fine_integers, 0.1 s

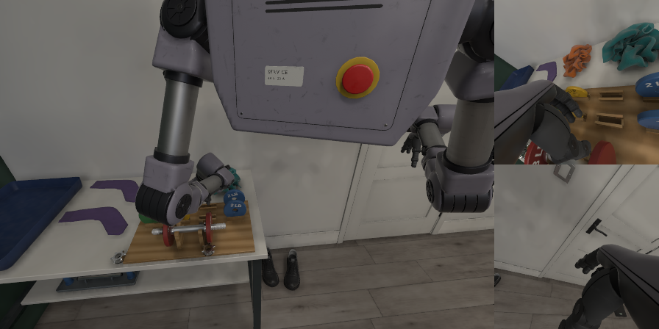R 531 -362 1147, 0 0 -100, 100 0 0, 96, tips 15 -12 123, 26 105 124, 5 106 125, -16 106 122, -40 102 103. L 254 397 982, -5 -6 -100, -45 -89 8, 38, tips 15 -20 125, 23 -73 126, 5 -74 126, -13 -74 121, -34 -74 110. Base. Camera -405 -18 1590, 82 28 -51, 31 -95 -2
53060,-36179,114666,22209,22209,-18,9600,1501,-1205,12306,2592,10542,12444,500,10633,12532,-1610,10618,12174,-3972,10202,10319,25399,39687,98217,29864,-7061,-545,3833,1485,-2022,12468,2286,-7348,12577,500,-7361,12553,-1319,-7398,12150,-3374,-7412,10976,0,0,0

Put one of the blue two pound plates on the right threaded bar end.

53084,-36158,114679,22213,22219,-6,9600,1499,-1201,12307,2591,10539,12445,500,10631,12533,-1610,10615,12175,-3972,10200,10320,28007,37215,98218,29093,-9488,-580,3846,1493,-2000,12469,2240,-7371,12579,500,-7341,12548,-1275,-7408,12145,-3372,-7429,10976,8,-17,0
